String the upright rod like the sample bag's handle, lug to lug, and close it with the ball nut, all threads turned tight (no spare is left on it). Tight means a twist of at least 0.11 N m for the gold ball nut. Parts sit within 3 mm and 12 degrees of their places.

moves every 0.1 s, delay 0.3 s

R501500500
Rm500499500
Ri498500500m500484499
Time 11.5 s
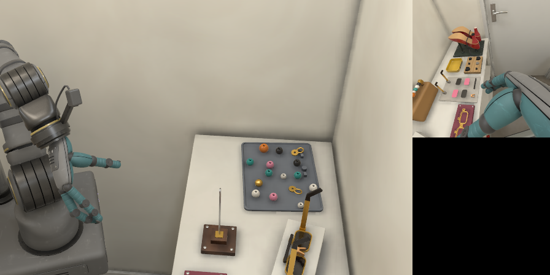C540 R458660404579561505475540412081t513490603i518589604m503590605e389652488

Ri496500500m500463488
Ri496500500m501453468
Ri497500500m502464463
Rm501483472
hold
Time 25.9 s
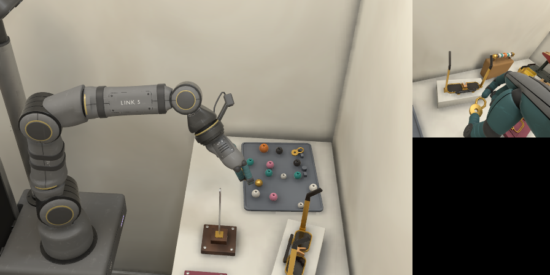C540 R519701456537592517541500409020t514517591i514562592m505538553e413674472

R490507491t500507498
Rt500505499i501495498
Rt500504499i501496499
Rm500499501
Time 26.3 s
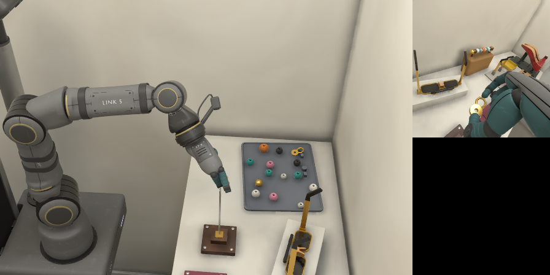C540 R509699448538592512528500404020t514517591i514562592m505538553e405674469

R501500499
hold
hold
R500507500
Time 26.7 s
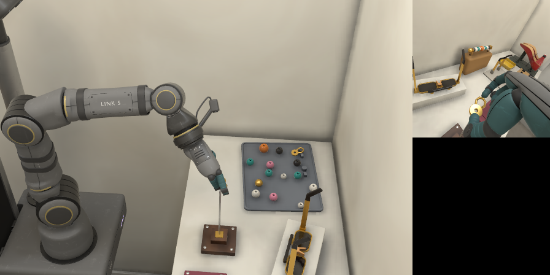C540 R509700447538592511528500404020t514517591i514562592m505537554e404674469

R499513500
R499518500
R499519500
R500523500
R500528500
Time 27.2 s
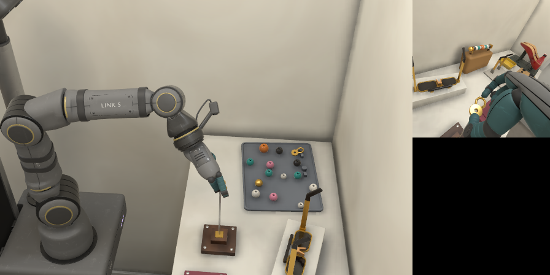C540 R508702447538592511528500404020t514517591i514562592m505537554e404674469

R501538499
R500548499
R500557499
R500562500
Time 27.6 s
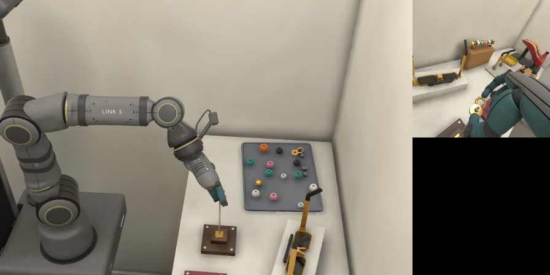C540 R508710447538592511528500404020t514517591i514562592m505537554e403674469

R500561500
R500557500
R500547500
R500536500
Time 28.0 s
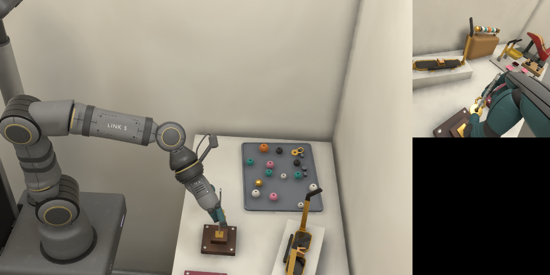C540 R508730447538592511528500404020t514517591i514562592m505537554e404674470

R500522500
hold
hold
hold
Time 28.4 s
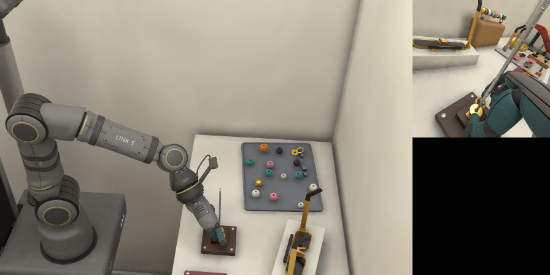C540 R508743447538592511528500404020t514517591i514562592m505537554e407674471

hold
Rt500502499i500498499
Rt499500500i500499500
Rt500499500i500501500
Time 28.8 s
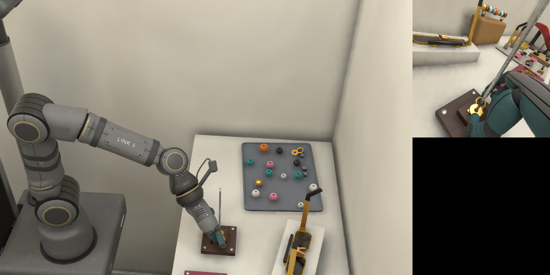C540 R508744448538592511528500404020t514517591i514562592m505537554e408674471

Rt500498500i500502500
Rt500497500i500503500
Rt500497500i500503500m500500503
Ri499502500m500500505
Rm500500505
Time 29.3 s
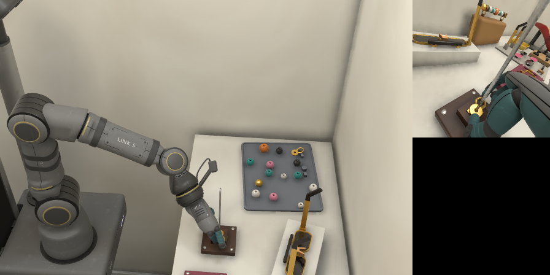C540 R508744447538592511528500404021t514516591i514562592m505537554e408674471

R500500499t499500500m500500505
Rm500500504
R496498498
R490495496
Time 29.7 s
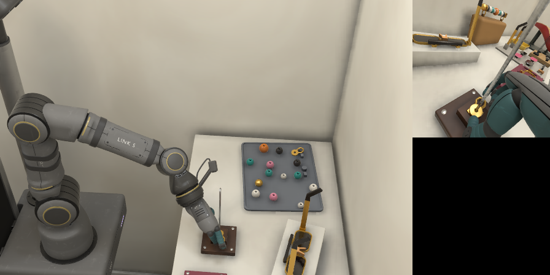C540 R508744447538592511528500404025t514513591i513565592m505537558e408674471

R479490499500498500500
R469484506500495500500
R465481520501489499500
R469481536501483499500
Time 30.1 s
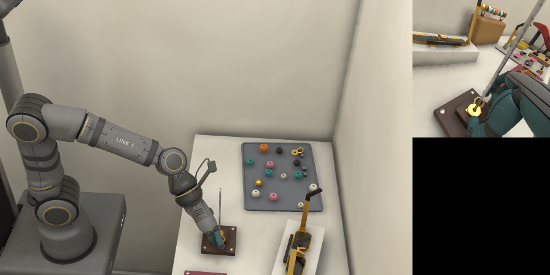C540 R506743447538592511528500404025t513513591i513565592m505537562e404674470

R485484546502479499500
R507489550502476500500e493503487
R529495548502475500500
R547499545502474499500
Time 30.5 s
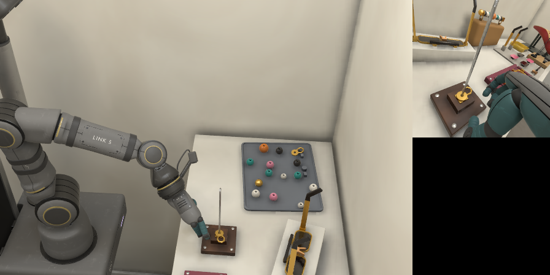C540 R496737454537591516539500408025t513513591i513565592m505537562e389677467

R557502542502474499500
R562502541502474498500
R564503540501475498500
R565502540501475498500
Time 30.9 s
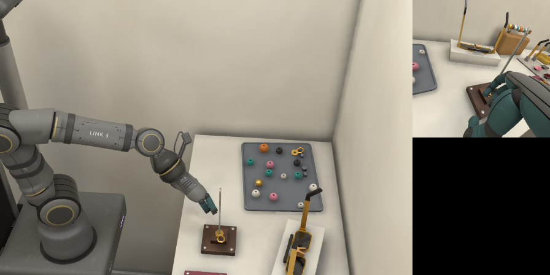C540 R502735467532591526559501420025t513513591i513565592m505537562e394676465

R566503540501475498500
R566502540502475498500
R566503540502475497500
R566503540502474497500
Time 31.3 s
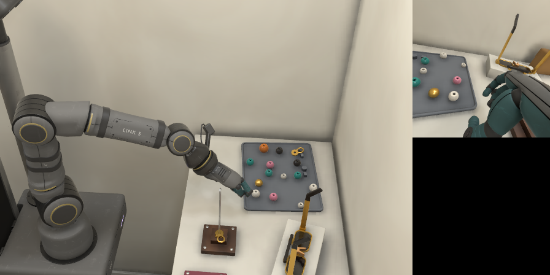C540 R523736483523590536581502442025t513513591i513565592m505537562e417674473

R564503539503475497500
R561503537503476498500
R553503532503480498500
R542503525502484499500
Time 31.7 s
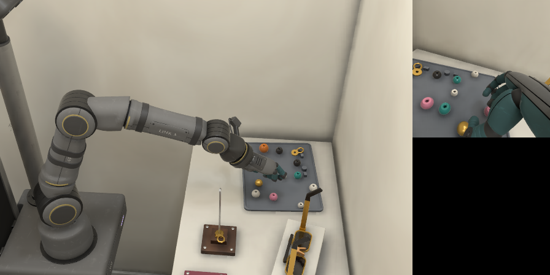C540 R541737494515590541593501463025t513513591i513565592m505537562e432679480

R528502516502489499500
hold
R507500503
hold
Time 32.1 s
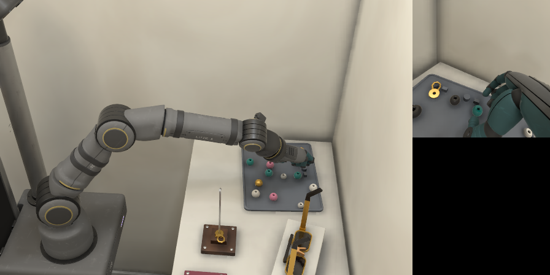C540 R559738506505589546599501487025t513513591i513565592m505537562e453693481

hold
hold
hold
R500504505
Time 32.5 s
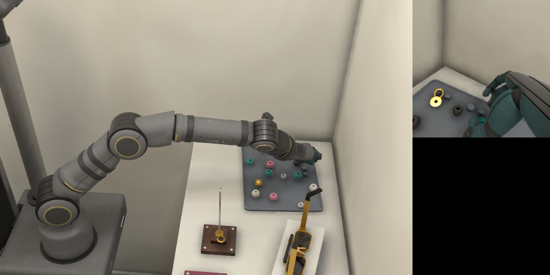C540 R562738508504588547600500491025t513513591i513565592m505537562e455694480

R501510512
R501518519
R502524521
R502525518
R501524512
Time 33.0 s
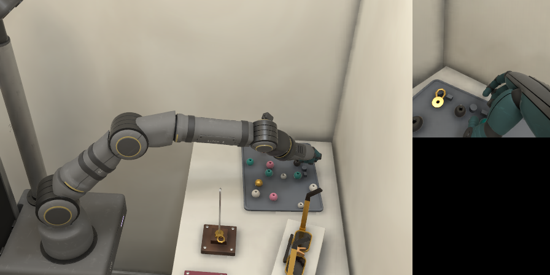C540 R562740511504588547600500491025t513513591i513565592m505537562e456695482

R500516506
hold
hold
hold
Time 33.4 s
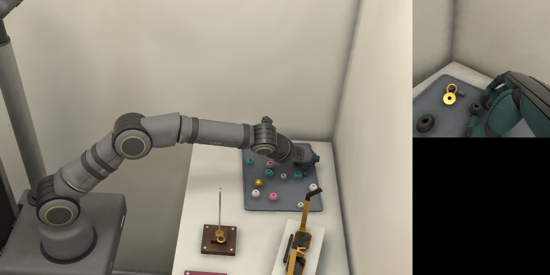C540 R563747515504588547600500491025t513513591i513565592m505537562e457697483

hold
Rt500502500i500497500
Rt501508500i501492500
Rt502511500i502488500
Ri501489500
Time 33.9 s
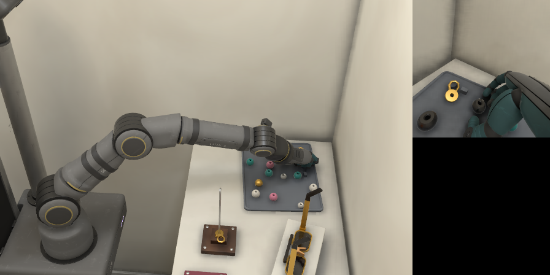C540 R563749516504588547600500491025t513513591i513565592m505537562e457697484

Rt501507500i501495500
Ri500496500
Rt499495499i500498499
Rt499496499i501495498m500500499
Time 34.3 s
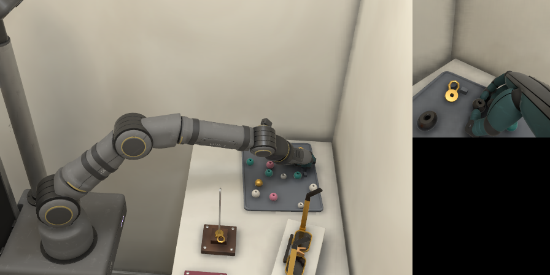C540 R563749516504588547600500491010t515523591i515554592m505537562e457697484

Rt499499498i501494497m500500497
hold
R500498500t501506498i501495498m500500497
R500492499i501495499m500500497
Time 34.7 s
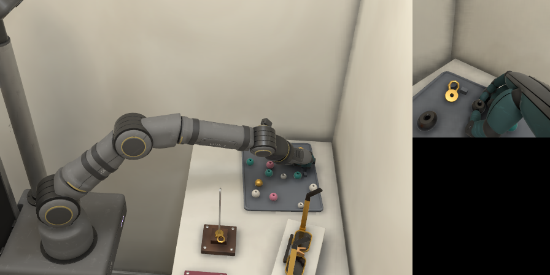C540 R563749516504588547600500491011t514520590i515550591m506537561e457697484

R499483498i501494498
R493472491500503500500i501493497m500500497
R486465483500507500500
R476461471500513500500m500500498
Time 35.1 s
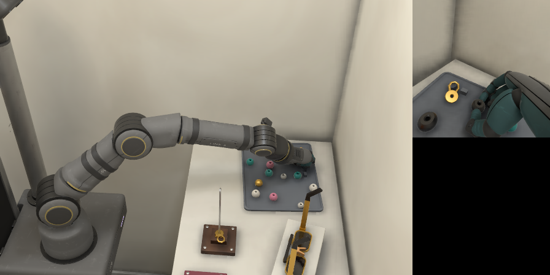C540 R563748516504588547600500491008t515523590i515551592m506537557e457697484

R467462461500517500500t499503498m500500498
R462464455500520500500
R459465452500521500500
R458466451500522500500m500501499
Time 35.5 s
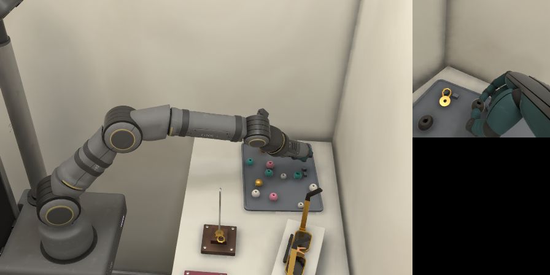C540 R558737510508588546598500483008t515523591i515551592m506537555e452692483

R458466451500522500500
R458466451500522501500
R459466451500522501500
R459466450500522501500
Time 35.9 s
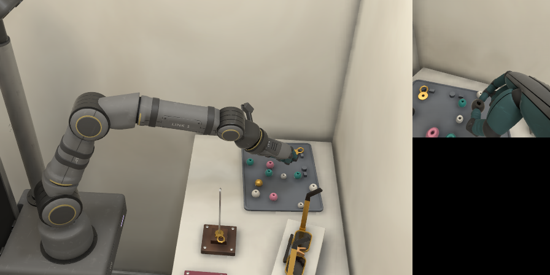C540 R546726496519588543592499461008t515523591i515551592m506537553e436681481

R459466450499522500500
R459465451499522500500
R460465451499523500500
R460465451499523501500
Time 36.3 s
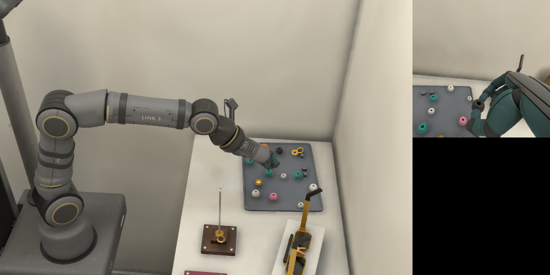C540 R532714478529588538579500438009t515523591i515551592m506538553e417674473

R460466451499523501500
R461473453500521501500
R464483456500519500500
R472496466500515500500
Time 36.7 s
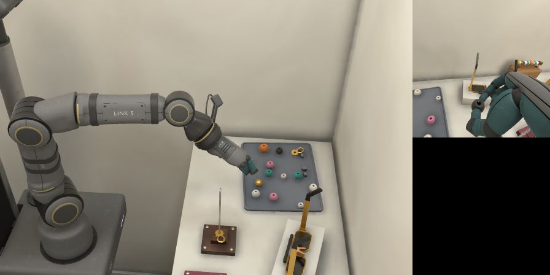C540 R521705465537588530564500423009t515523591i515551592m506538553e408674468

R481506477499510500500
R490508488
hold
R499503497500501501500
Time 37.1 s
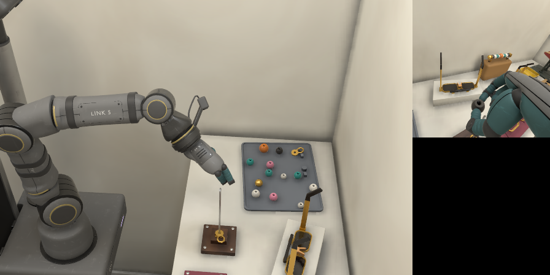C540 R509701451542588522547500412009t515523591i515551592m506538553e398675464

hold
hold
hold
hold
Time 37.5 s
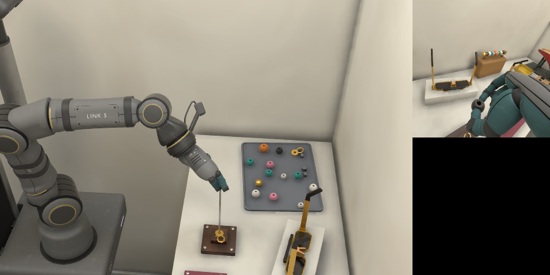C540 R508702450542588521545500411009t515523591i515551592m506538553e397675464

hold
R501500500
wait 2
R501504500
R501510499e498501496
R501517499
R500524499
R500534500
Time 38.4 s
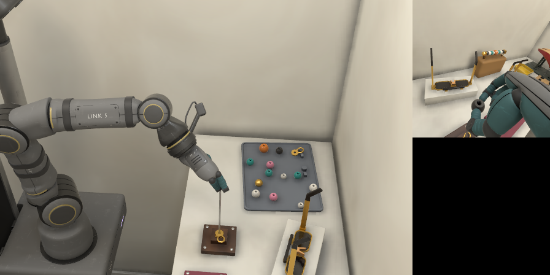C540 R508703450542588521545500411009t515523591i515551592m506538553e397675464

R500545499
R500555499
R500561500
R500562500
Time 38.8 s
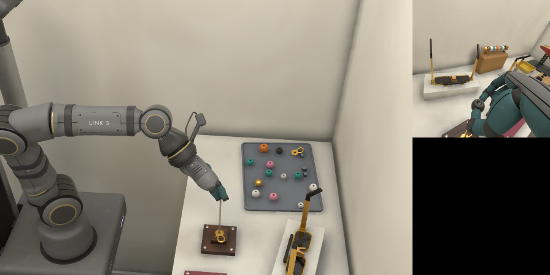C540 R508711450542588521545500411009t515523591i515551592m506538553e397676463

R500559500
R500549500
R500537500
R500522500
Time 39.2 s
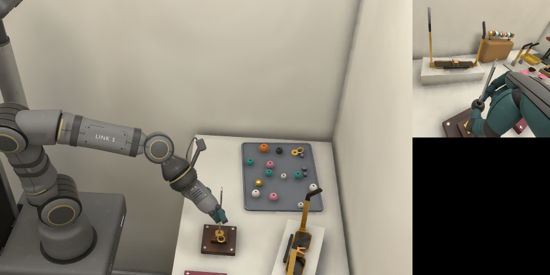C540 R508729450542588521545500410009t515523591i515551592m506538553e397675464

hold
R501504500
hold
hold
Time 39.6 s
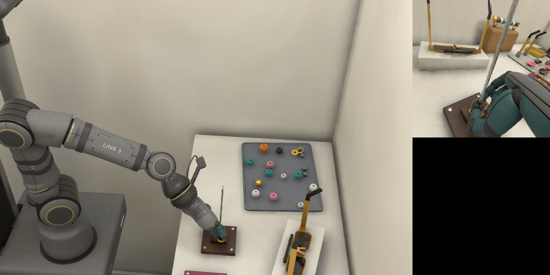C540 R508741450542588521545500410009t514523591i515551592m506538553e401675467

hold
Rt499502499i501494497
Rt500501499i501498499
Rt500499500i500501500
Rt500498500i500501500
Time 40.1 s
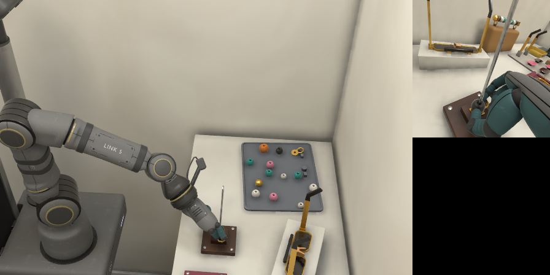C540 R508741450542588521545500410009t514524591i515551592m506538553e401675467

R500500499t500497500i499502500
Rt500497500i500502499
Rt500494500i499507499m500500501
Ri499508500m500499504
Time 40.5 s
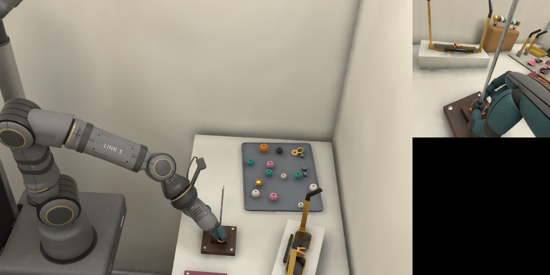C540 R508741450542588521545500410011t514522591i515553592m506538553e401675467

Rt500498500i499506500m500498506
Rm500499506
Rm500500505
hold
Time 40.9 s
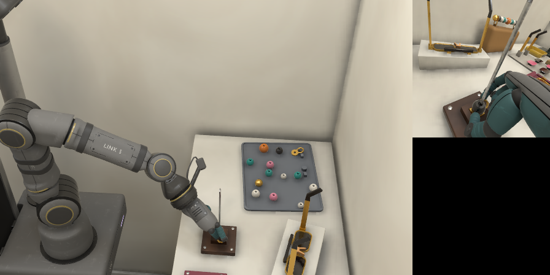C540 R508741450542588521545500410019t514516591i514560592m506537555e401675467

R499499499m500500502
R494497497
R487493495
R476489499e469507488
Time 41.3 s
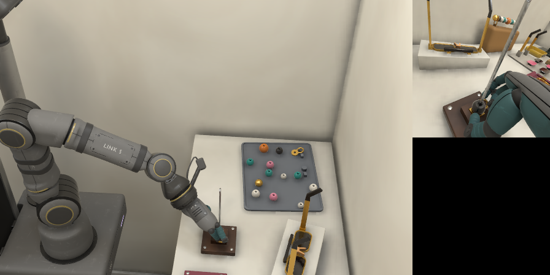C540 R508741449542588521545500410019t514517591i514561592m506537561e401675467

R467486508m500500501
R469487528500499499500
R479491546501497499500
R504496552502494497500
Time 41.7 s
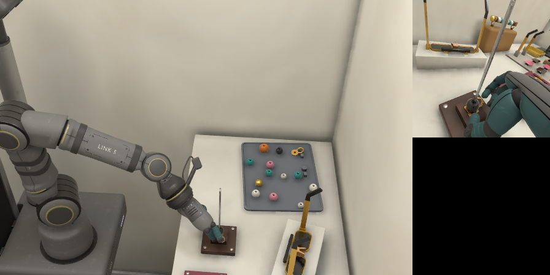C540 R505740449542588521545500410019t514517591i514561592m506536562e397675466

R529501550503491496500
R548504544504489494500
R558506540505487494500
R559506536505487493500
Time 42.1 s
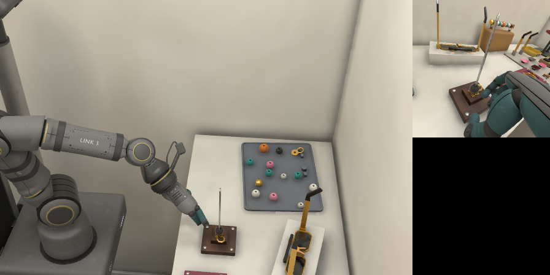C540 R497736460543587522547500412019t514517591i514561592m506536563e387678463

R555506531505488494500
R545505525504491495500
R535503518503493496500
R522502511
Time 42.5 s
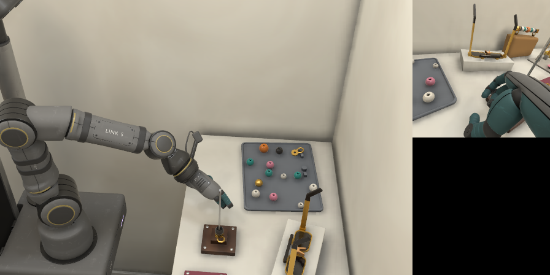C540 R515738475545583533559500419019t514517591i514561592m506536563e406674469

hold
hold
hold
hold
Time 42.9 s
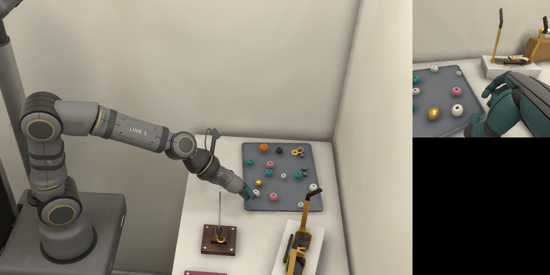C540 R525739481545581538564500423019t514517591i514561592m506536563e413674472

R505504503
R510509507
R515516512501499499500
R517521514
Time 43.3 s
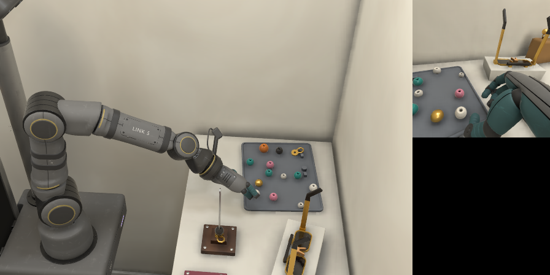C540 R526739481546580539565500424019t514517591i514561592m506536563e414674473

R515523512
R510522508500500500500
R506515504
hold
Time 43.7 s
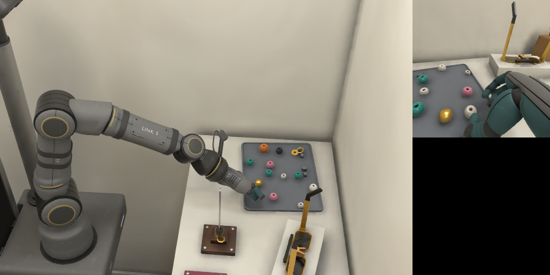C540 R531745485546580539565500424019t514517591i514561592m506536563e421675476

hold
R500500499
hold
hold
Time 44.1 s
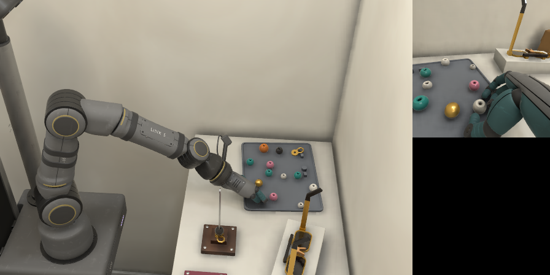C540 R533749487546580539565500424019t514517591i514561592m506536563e424676477

hold
Rt500503500i500497500
Rt501509500i501491500
Rt500504500i500499500
Rt500503499i500497499m500500498
Ri500496500m499500500
Rt501501500i501495500
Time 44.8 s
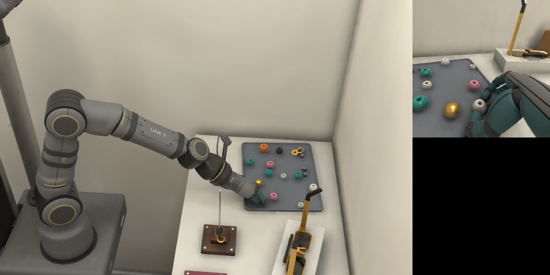C540 R532748486546580539565500424012t514522591i514556592m506536563e424676477

Rt501502500i501495500m500500501
Ri500499500
Rt500501499i500498499
Rt500503498i501496497m500500498
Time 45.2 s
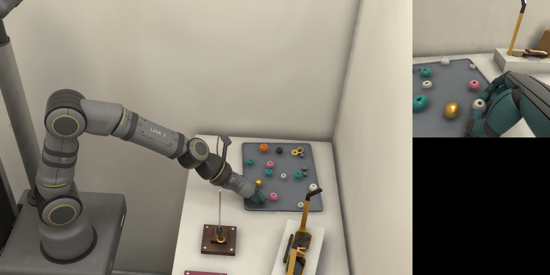C540 R532748486546580539565500424009t515523591i515553592m505536562e424676477

R501499499t500505498i501494497m500500497
R500492499
R500483498t500506498i501494498m500500497
R496470494500502500500i501493498m500500497
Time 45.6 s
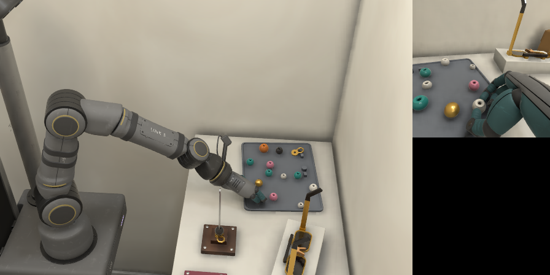C540 R532748486546580539565500424008t515524590i515552591m505536561e424676477

R492460488500503500500t500505498i501494498
R485451478500506500500t500503499i501496499m500500497
R480447470500508500500t500502499
R476446464500510500500i500497499m500501498
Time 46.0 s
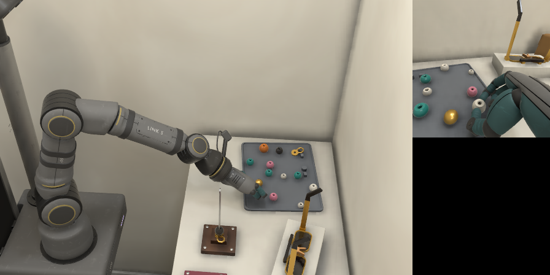C540 R532743486546580539564500423008t515524590i515552592m505536558e422675476

R474446461500511500500m500501500
R473446461500511500500t500503498i500496498
R473445461500511500500e470502485
R474445461500511501500t500504498i501495497m500500499
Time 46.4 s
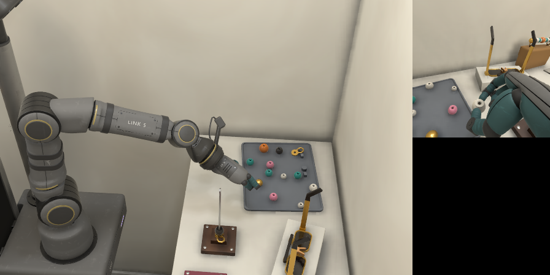C540 R526726476550579534557499418008t515524591i515552592m505537555e411674472

R474448461500511501500t500505498i501494497m500500498
R473457459500511501500
R474470460500510500500t500506498i501493497m500500498
R479488467500508500500t500505498i501494498
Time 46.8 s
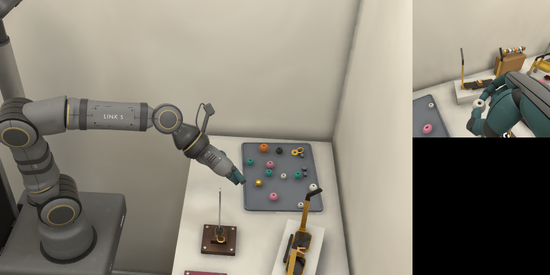C540 R518709464554580528547499412008t515524590i515552592m505537555e401674467

R485502476t500503498i501496498
R492507487500503500500t500502499i501497499m500500501
Rm500500502
hold
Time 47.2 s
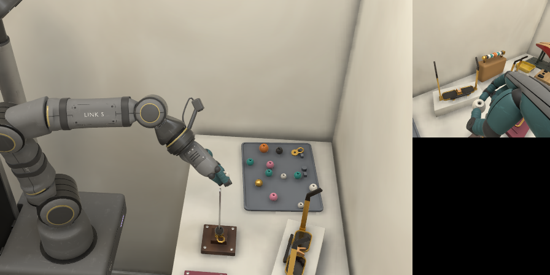C540 R509701451556580523538500407008t515524591i515552592m505537553e394676465

Rm500500502
hold
hold
R500504500i500496498
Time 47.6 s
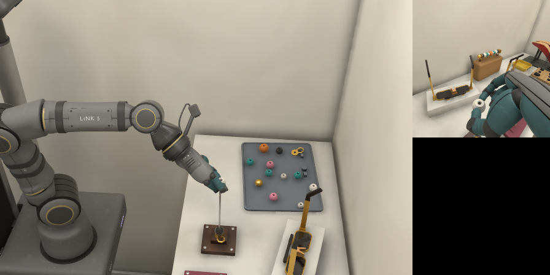C540 R508702450557579522536500407008t515524591i515552592m505537555e392676465

R500509499
R500515499t499503498
R500520499m500500499
R501529500
R500539499
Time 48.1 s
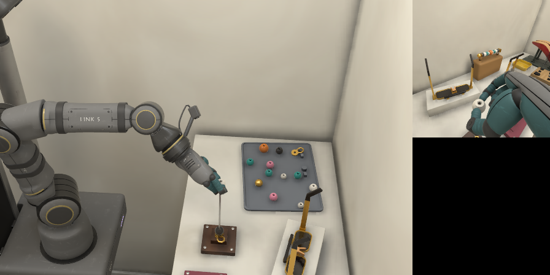C540 R508704450557579522536500407008t515524591i515552592m505537556e392676465

R501549499
R500556499
R500558500e508498505
R500555500
